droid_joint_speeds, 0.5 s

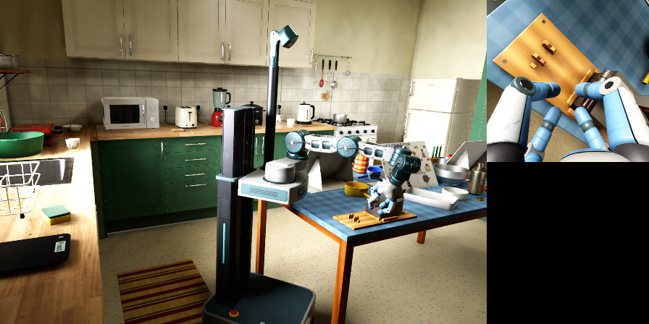R joints -78 90 79 24 51 110 -112, 500 94 92, -37 34 -87, 68 74 0, 38, tips 0 -29 157, 28 0 157, 0 29 157, -28 0 158. Torso joints 580. Base. Camera 557 -1458 633, -41 88 -24, 90 43 3

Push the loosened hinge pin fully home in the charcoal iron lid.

[0.13, -0.10, -0.02, 0.01, -0.07, 0.00, 0.04, 0.75, 0.000, -0.006, 0.000, 0.007, 0.000, 0.000, 0.000, 0.006, 0.001, -0.007, 0.000, 0.000, 0.000, 0.000, 0.000, 0.000]
